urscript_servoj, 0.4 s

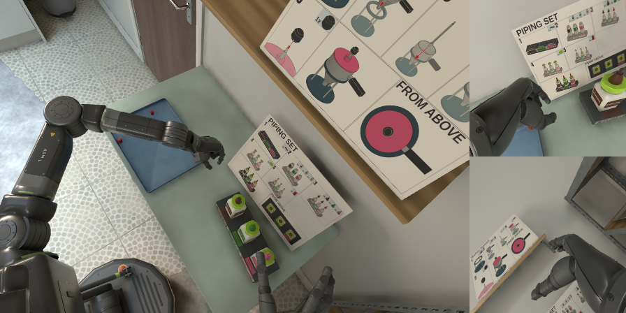R joints 69 -1 -2 121 11 -80 84, 531 -121 553, 63 77 11, 73 -63 26, 96, tips 15 -12 123, 21 106 124, 4 106 125, -13 107 122, -28 104 102. L joints 105 59 -100 96 77 -49 57, 590 269 148, 4 -33 -94, -99 -13 0, 12, tips 15 -28 124, 15 -65 125, 6 -44 74, -10 -40 66, -21 -39 60. Torso joints 237. Base. Camera 359 -83 1067, 30 34 -89, 88 -45 13
servoj([1.2077, -0.0215, -0.0391, 2.1091, 0.1977, -1.3974, 1.4714]) # right
rq_move(0) # right
set_thumb([0.015, -0.012, 0.123]) # right
set_index([0.021, 0.106, 0.124]) # right
set_middle([0.004, 0.106, 0.125]) # right
set_ring([-0.013, 0.107, 0.122]) # right
set_little([-0.028, 0.104, 0.102]) # right
servoj([1.8248, 1.0347, -1.7461, 1.6748, 1.3498, -0.8629, 0.9919]) # left
rq_move(224) # left
set_thumb([0.015, -0.028, 0.124]) # left
set_index([0.015, -0.065, 0.125]) # left
set_middle([0.006, -0.044, 0.074]) # left
set_ring([-0.010, -0.040, 0.066]) # left
set_little([-0.021, -0.039, 0.060]) # left
set_torso([0.237])
set_base([0.000, 0.000, 0.0000])

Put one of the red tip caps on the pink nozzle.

servoj([1.7774, 1.0922, -1.7530, 1.7672, 1.0740, -0.9219, 1.4592]) # left
set_base([0.000, 0.000, -0.0002])
